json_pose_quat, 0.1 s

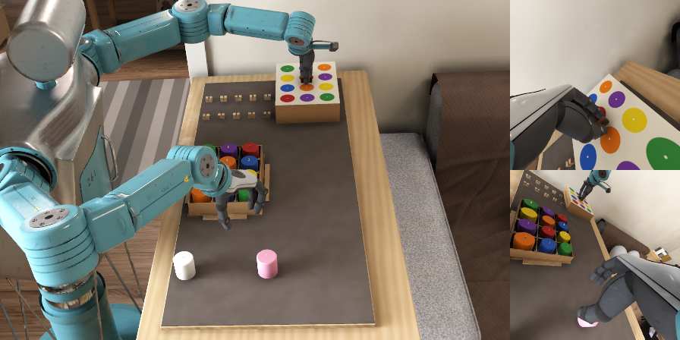R 487 -164 133, 1 -1 -100, 71 70 0, 55, tips 15 12 124, 24 82 125, 6 82 125. L 635 442 87, 0 0 -100, -1 -100 0, 7, tips 15 -33 124, 24 -55 126, 6 -56 125. Base. Camera 600 -1106 997, -6 78 -62, 100 3 -6
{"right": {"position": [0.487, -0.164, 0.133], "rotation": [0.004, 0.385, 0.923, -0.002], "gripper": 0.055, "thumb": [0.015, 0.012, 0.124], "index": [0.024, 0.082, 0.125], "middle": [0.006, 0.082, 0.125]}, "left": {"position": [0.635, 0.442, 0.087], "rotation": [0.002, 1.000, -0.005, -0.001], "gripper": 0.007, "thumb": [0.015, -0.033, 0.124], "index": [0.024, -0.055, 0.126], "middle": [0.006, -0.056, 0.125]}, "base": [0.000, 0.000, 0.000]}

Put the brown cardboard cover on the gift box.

{"right": {"position": [0.487, -0.166, 0.129], "rotation": [0.004, 0.385, 0.923, -0.004]}, "left": {"gripper": 0.000, "thumb": [0.016, -0.044, 0.121], "index": [0.023, -0.049, 0.123], "middle": [0.006, -0.052, 0.123]}}
